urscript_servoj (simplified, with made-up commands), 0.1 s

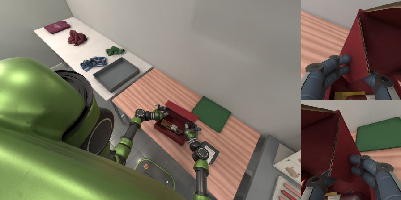R joints -17 -15 92 92 -31 22, 528 -43 184, 87 16 -46, 3 -96 -27, 0, tips 0 -10 146, 12 6 145, -12 6 146. L joints 14 -14 91 84 -65 22, 534 174 184, 86 -21 -46, -9 -96 27, 0, tips 0 7 146, 12 -9 144, -12 -9 146. Torso joints 812. Base. Camera 92 38 1005, 46 30 -84, 54 -84 0
right: servoj([-0.2895, -0.2629, 1.6048, 1.6037, -0.5476, 0.3875])
right: rq_move(255)
right: set_thumb([0.000, -0.010, 0.146])
right: set_index([0.012, 0.006, 0.145])
right: set_middle([-0.012, 0.006, 0.146])
left: servoj([0.2468, -0.2367, 1.5902, 1.4660, -1.1313, 0.3796])
left: rq_move(255)
left: set_thumb([0.000, 0.007, 0.146])
left: set_index([0.012, -0.009, 0.144])
left: set_middle([-0.012, -0.009, 0.146])
set_torso([0.812])
set_base([0.000, 0.000, 0.0000])

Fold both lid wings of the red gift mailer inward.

right: servoj([-0.3284, -0.2639, 1.3928, 2.2023, -0.6510, -0.3796])
right: set_thumb([0.000, 0.007, 0.137])
right: set_index([0.012, -0.002, 0.142])
right: set_middle([-0.012, -0.008, 0.139])
left: servoj([0.2949, -0.2395, 1.3770, 1.7131, -1.2238, -0.0781])
left: set_thumb([0.000, -0.010, 0.136])
left: set_index([0.012, -0.002, 0.142])
left: set_middle([-0.012, 0.004, 0.141])
set_base([0.000, 0.000, 0.0002])
